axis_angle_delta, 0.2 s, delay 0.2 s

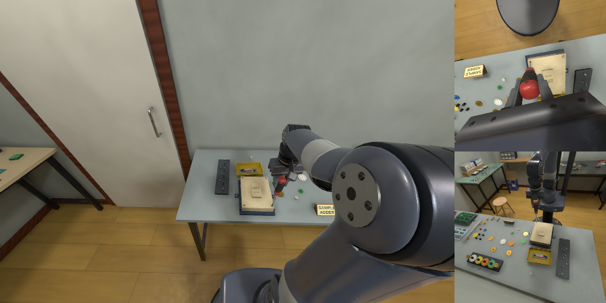R 407 -48 1025, 0 -1 -100, -11 99 -1, 31. Base. Camera 25 155 1505, 77 1 -64, 2 -100 0

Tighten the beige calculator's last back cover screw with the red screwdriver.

position: 0.0 -0.1 0.7; rotation: 0.00 0.01 1.00 14.3; gripper: 2.1
base: 0.0 0.0 0.0
